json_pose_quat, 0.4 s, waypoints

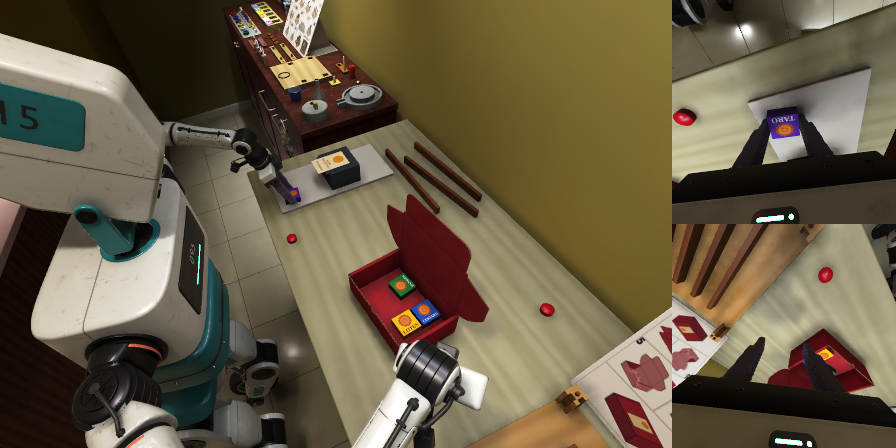R 561 -272 171, 32 23 -92, -75 66 -10, 70. L 331 468 30, 35 1 -94, -3 100 0, 52. Base. Camera 382 -484 874, 6 67 -74, 97 -21 -11
{"right": {"position": [0.561, -0.272, 0.171], "rotation": [0.199, -0.413, 0.888, 0.036], "gripper": 0.070}, "left": {"position": [0.331, 0.468, 0.030], "rotation": [0.177, -0.016, 0.984, 0.003], "gripper": 0.052}, "base": [0.000, 0.000, 0.000]}

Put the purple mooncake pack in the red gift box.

{"left": {"position": [0.330, 0.468, 0.066], "gripper": 0.050}}
